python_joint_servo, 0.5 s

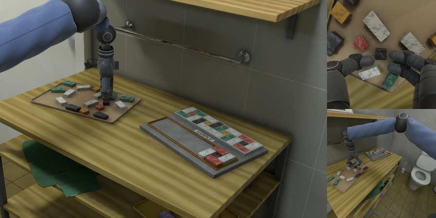R joints 110 13 -122 71 -70 27 101, 939 -72 38, 0 1 -100, 69 72 1, 26, tips 0 -25 159, 15 23 160, -15 23 160. Torso joints 540. Base. Camera -149 -1284 793, 69 57 -44, 66 -75 5
arm.servo_j([1.924, 0.232, -2.122, 1.242, -1.228, 0.470, 1.761])
arm.gripper.move(0.026)
arm.move_thumb(0.000, -0.025, 0.159)
arm.move_index(0.015, 0.023, 0.160)
arm.move_middle(-0.015, 0.023, 0.160)
torso.move(0.540)
base.move(0.000, 0.000, 0.000)

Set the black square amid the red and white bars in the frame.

arm.servo_j([1.912, 0.235, -2.122, 1.244, -1.222, 0.460, 1.763])
